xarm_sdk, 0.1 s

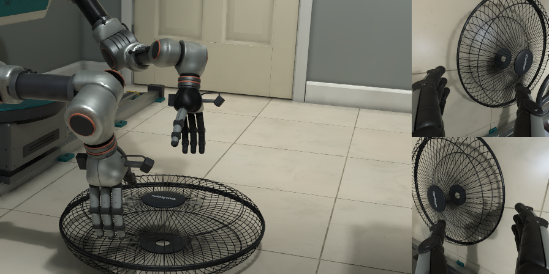R 621 -484 178, 7 41 -91, 8 -91 -40, 126, tips 0 -76 145, 23 71 148, 0 70 148, -23 69 149. L 618 -65 184, 8 -39 -92, -6 -92 39, 126, tips 0 75 145, 23 -72 147, 0 -71 148, -23 -68 149. Camera 1110 -1601 689, -26 92 -29, 96 28 4
right.set_servo_cartesian([621.1, -484.2, 177.6, -156.2, -5.5, 2.5])
right.set_gripper_position(850)
right.move_thumb(0.0, -75.6, 145.0)
right.move_index(23.0, 70.9, 147.6)
right.move_middle(0.0, 70.3, 148.2)
right.move_ring(-23.0, 69.0, 148.7)
left.set_servo_cartesian([617.9, -65.2, 184.0, 157.0, -5.7, -1.1])
left.set_gripper_position(850)
left.move_thumb(0.0, 75.5, 145.0)
left.move_index(23.0, -71.9, 147.3)
left.move_middle(0.0, -70.8, 147.7)
left.move_ring(-23.0, -67.8, 148.6)

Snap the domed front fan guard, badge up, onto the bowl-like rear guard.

right.set_servo_cartesian([606.9, -484.1, 217.6, -155.7, -5.4, 2.5])
right.move_thumb(0.0, -75.3, 145.1)
right.move_index(23.0, 73.9, 146.4)
right.move_middle(0.0, 73.6, 146.4)
right.move_ring(-23.0, 73.8, 147.0)
left.set_servo_cartesian([603.6, -65.2, 223.9, 157.0, -5.2, -1.3])
left.move_thumb(0.0, 75.8, 144.9)
left.move_index(23.0, -73.6, 146.6)
left.move_middle(0.0, -73.4, 146.6)
left.move_ring(-23.0, -73.3, 146.8)
